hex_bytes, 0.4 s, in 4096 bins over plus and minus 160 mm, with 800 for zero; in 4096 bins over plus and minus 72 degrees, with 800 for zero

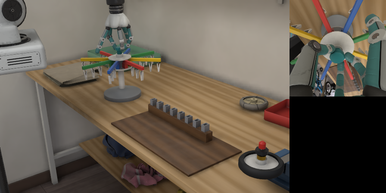R -129 386 1581, 1 100 0, 74 -1 -67, 32, tips 0 -24 145, 89 -29 145, 19 13 145, -7 24 145, -98 -31 141. Base. Camera 1387, -2 36 93, 100 5 0

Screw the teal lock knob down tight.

7F97FC79980B8057ABBB38007848088617E97CC8388808107A184F8127C87E77D5800800800
